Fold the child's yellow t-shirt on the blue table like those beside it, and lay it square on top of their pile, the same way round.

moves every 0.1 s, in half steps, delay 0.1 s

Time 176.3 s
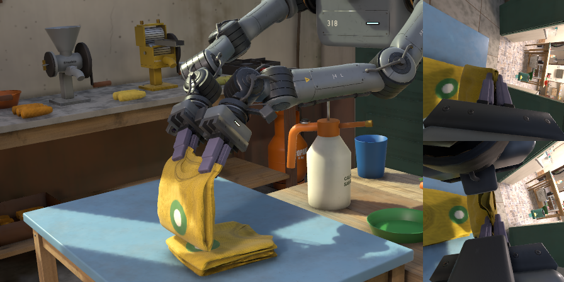C514 R483589565477554419441426467008e513540695 L496588540462562431442426466009e601555611

R490510495495500510500 L492512492495500510500
R492510494495500510500 L490508493495502510500
R492510494495500510500 L492508494495500510500
R492508494494500508500 L494508494494500508500
R494506494494500506500 L494508496494500506500
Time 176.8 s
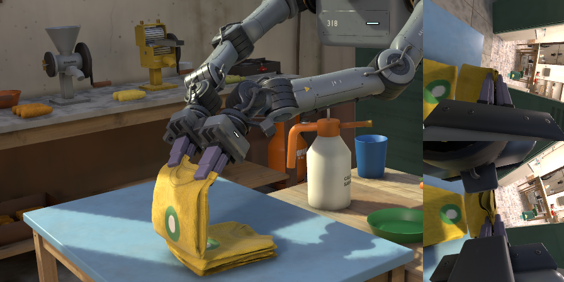C514 R480591563472548416449419471008e515543694 L494591538456554428449420470009e601556612

hold
L498500500
hold
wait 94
R500506500 L500504500500500502500
R502512502502502502500 L502510500
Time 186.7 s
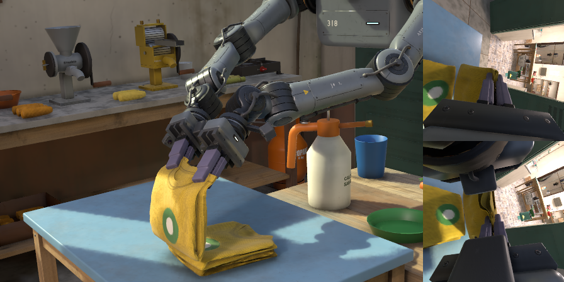C514 R479592562472545416450418472008e517543693 L493592537455552427450418472009e601556612

R504514502 L504514502
R506514502500500500500 L506514504
R508514506 L508514506
R510514507 L510514505
R512514507498500502500 L514514507500500502500
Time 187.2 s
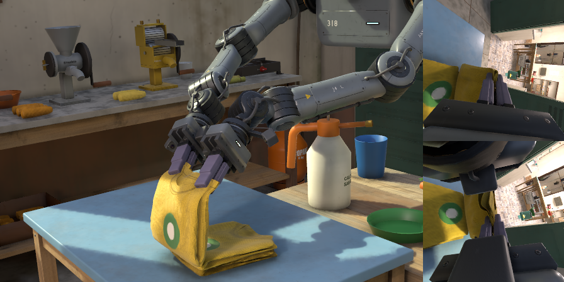C514 R481595563471546416450418472008e517545694 L495595538455552427451418472008e602558613

R514512507 L517512509498500502500
R517512511498500502500 L517512509498500502500
R517514511 L515514511
R517514511498500502500 L519516509498500502500
R519514509 L519514509
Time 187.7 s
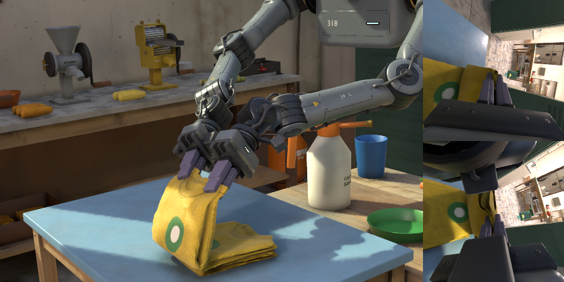C514 R485599566470545416451417473008e516550698 L499599541454551427452417472008e608563612

R521516509500500502500 L519516511498500502500
R519516509 L519516509
R517518511498500502500 L519516509500500502500
R519518511 L519516509
R519518509498500502500 L519518509498500502500
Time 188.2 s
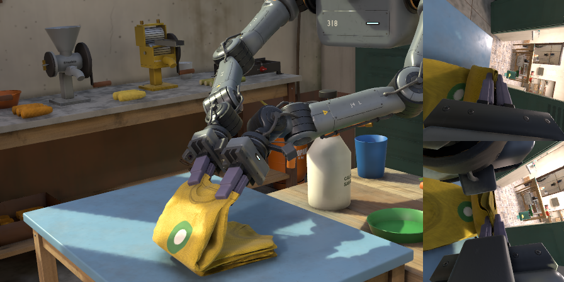C514 R490604568470544415453416474008e516554701 L504603543454550427453416473008e614568612

R521518509 L519520509498500504500
R519518509500500502500 L519518511
R517518509 L519520511
R517520509498500502500 L517518509
R517520509 L517520509
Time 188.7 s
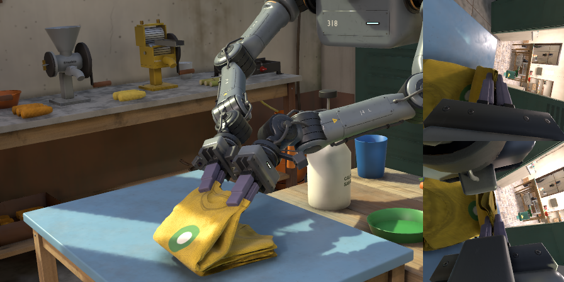C514 R495609571469543415454415474008e516558704 L509608546453549426454415473008e620572613

R517520509 L517520509
R515520509 L516520507
R515520509 L514518507
R514518507e502504502 L514518507
R514518507 L514520507
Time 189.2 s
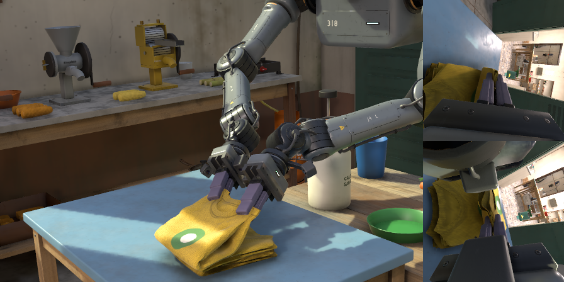C514 R500615574469542415454415475008e518561706 L514614548453549426454415473008e625575614

R512518507 L512520507
R512520507 L512518507
R512518505 L512518507
R510516505 L512516505
R510514505 L510514503
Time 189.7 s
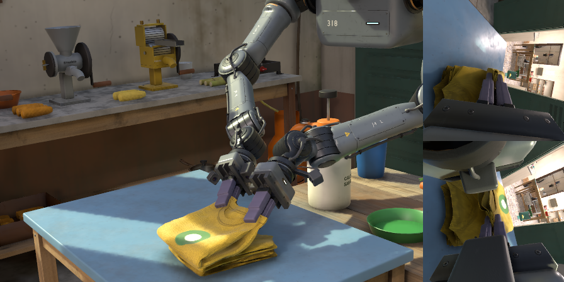C514 R503619575469542415454415475008e519563706 L518619550453549426454415473008e628576615

R510514505 L508514504
R510514503 L508514506
R508514504 L508512504
R506510504 L506510504
R504506502 L502506502
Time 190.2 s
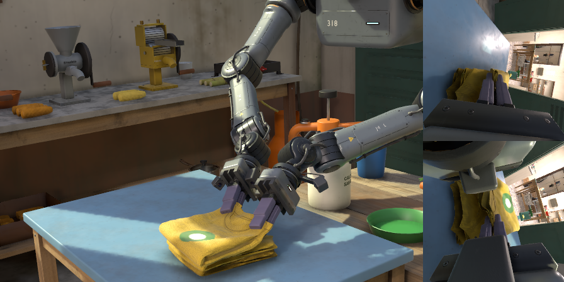C514 R506623576469542415454415475008e521565707 L520623551453549426454415473008e630578615

hold
hold
L500500500
R500498500500500500513 L500500500500500500513
L502500500498500500500
R500498500500500498520 L502500500498500500520
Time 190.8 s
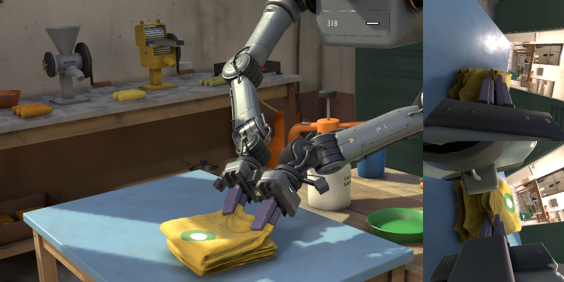C514 R507624577469542415454415475008e522565707 L520624552453549426454415473008e630578616

R500498500 L502500502
hold
hold
hold
R502498500 L502498500
R502498502502500500503 L502498502
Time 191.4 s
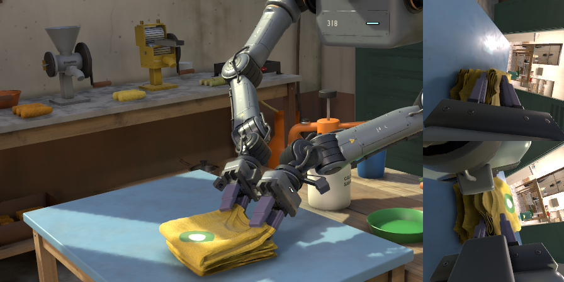C514 R506624577469542415453415475028e521565707 L521624552453548426454415474028e630578616

R502500502502500500503 L502498502
R502500502500500500503 L502498502
R504498502 L504498502
R506498504 L508500504500500498503
R508500506 L510500505
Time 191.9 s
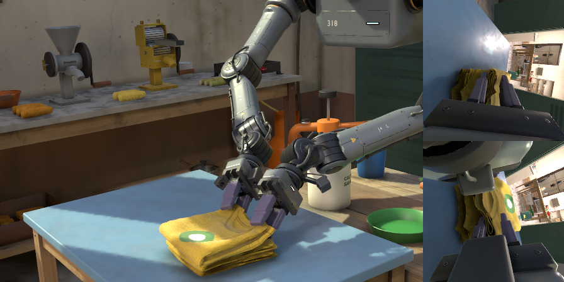C514 R507623577469543415453415474031e521565707 L522623552453548426454415474029e632578615

R510500507 L510500505
R513500509 L512500507
R515500509 L515500509500500500503
R514500507 L515498509
R514498507 L512498507
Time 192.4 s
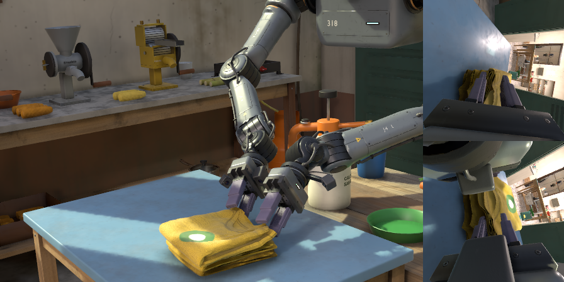C514 R511623579469543415453415474031e520566710 L525623554453548426454415474032e635579615

R512498507 L512498505
R512498507 L512500507
R512498507 L515498509
R515498509 L514498507
R515498509 L514498507
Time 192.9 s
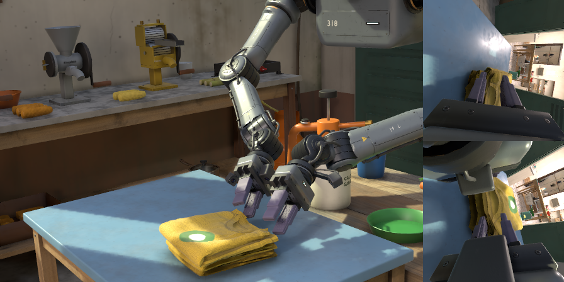C514 R514622581469543415453415474031e519567712 L529622556453548426454415474031e639580615

R514498507 L515498509
R514498507 L515498509
R517498509 L514498507
R517498509 L515496509
R515498509 L515498509
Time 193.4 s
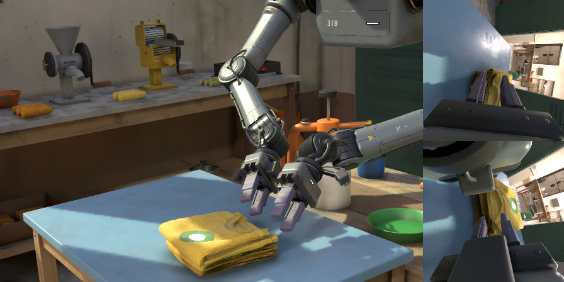C514 R519622584469543415453415474031e519569714 L533622559453548426454415474031e645580614

R508498506 L510500505
R502500502
L498498500
hold
hold
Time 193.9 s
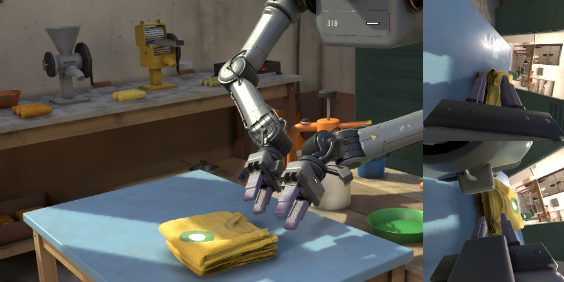C514 R520622585469543415453415474031e519569715 L535622560453548426454415474031e646580614

hold
R502490502 L502492500
R504482502 L504484502502500498500
R504476502502498496500e484488503 L504476502504500496500
R506472502504498494500 L504472502504500496500
R502468502504500494500 L502468500504500494500
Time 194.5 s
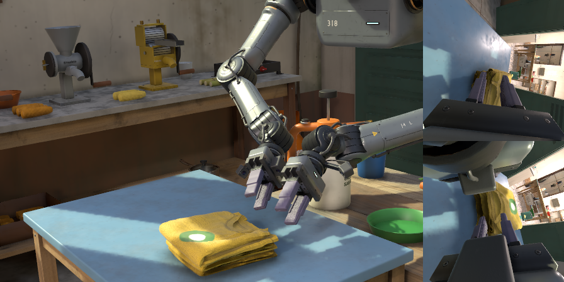C514 R521618585470544415452416473031e517568715 L535619560454550427452416473031e647579613

R502466502504500492514 L502466502504500492514
R502460500506500492500 L502460502506500492500
R500456500506500492529 L502458500505500490528
R498454498507500490500 L500456498505500488500
R498456498507500488523 L496454498507500488540
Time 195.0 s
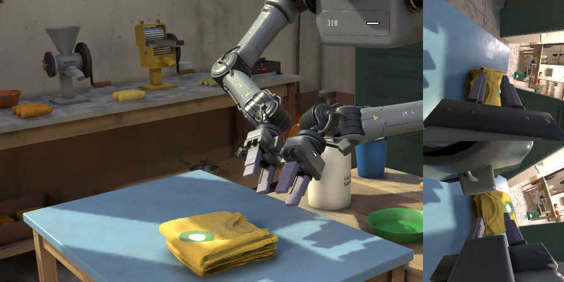C514 R522608585474549417447421470051e513565717 L536608560458556429446421470032e647577611

R496454496507500488500 L494452498509500489527
R496452496507500486513 L496452496507500488525
R494452496507500486500 L494454496507500488500
R494454496509500487507 L492454494507500488508
R492458494507500488500 L490456495507500488500
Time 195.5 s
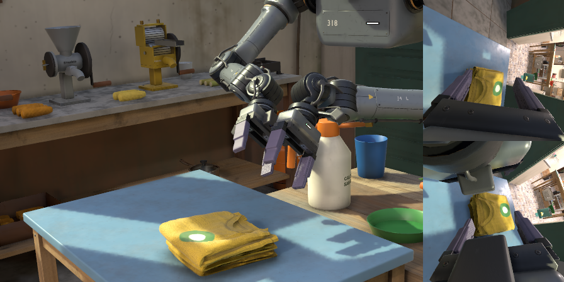C514 R521595585480558421437431465087e513564716 L535595560465566433437431465086e641577611

R492460494507500488500 L492460494507500488500
R492466496507500490500e501484478 L492464496507500490500
R494470496506500492500 L494472496506500492500
R496482496 L496484496
L500496500500500498500
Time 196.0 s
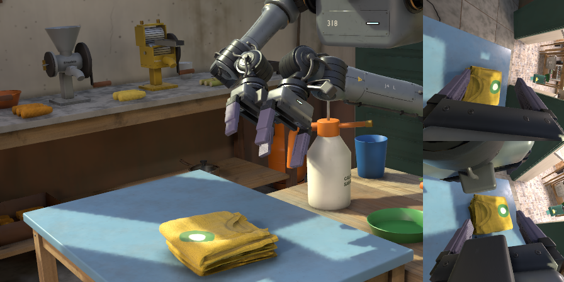C514 R518585584487564425430440461094e513560710 L532585558472573438430440461094e631575611

L502500502
hold
hold
hold
L500500498
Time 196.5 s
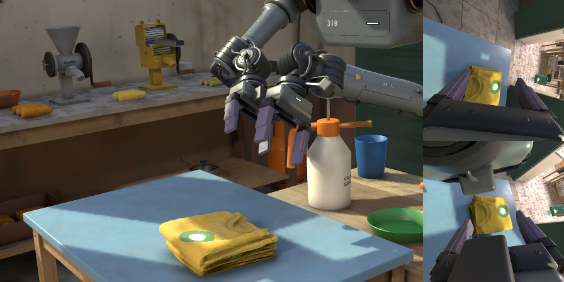C514 R518584583487565425430440461094e513560710 L532584558473573438430441461094e631575611

hold
hold
hold
hold
hold
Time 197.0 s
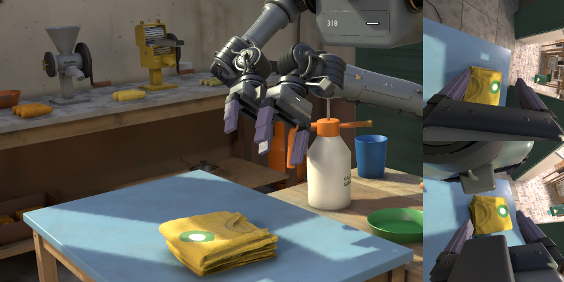C514 R518584583487565425430440461094e513560710 L532584558473573438430441461094e630575611

hold
hold
hold
hold
hold
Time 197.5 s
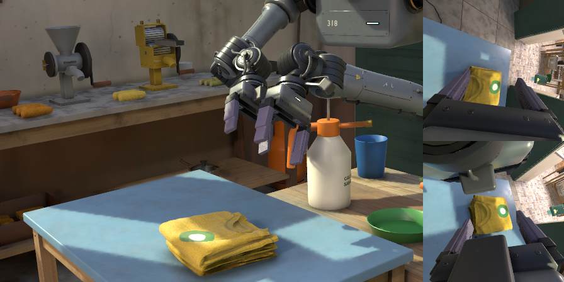C514 R518584583487565425430440461094e513560710 L532584558473573438430441461094e630575611

done
